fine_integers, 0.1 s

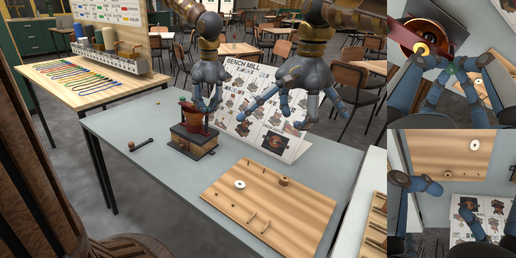R 499 -370 1048, 0 0 -100, 71 71 0, 46, tips 0 -33 163, 146 0 158, 0 33 163, -146 0 158. L 521 -54 986, 0 1 -100, 98 -19 0, 19, tips 0 19 178, 18 -3 177, -3 -20 178, -20 3 179. Base. Camera -73 -517 1343, 64 57 -52, 67 -74 0
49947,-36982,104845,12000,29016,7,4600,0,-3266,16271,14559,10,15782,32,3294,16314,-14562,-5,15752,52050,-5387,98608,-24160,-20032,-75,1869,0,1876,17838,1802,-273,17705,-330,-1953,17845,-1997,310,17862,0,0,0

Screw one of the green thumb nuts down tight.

49926,-36966,104830,11990,29014,-6,4617,0,-3253,16270,14551,10,15790,32,3307,16308,-14508,-5,15819,51937,-5507,98630,-24179,-20061,-19,400,-100,184,16845,-83,356,16611,70,447,16345,603,-590,16262,-11,-8,-2
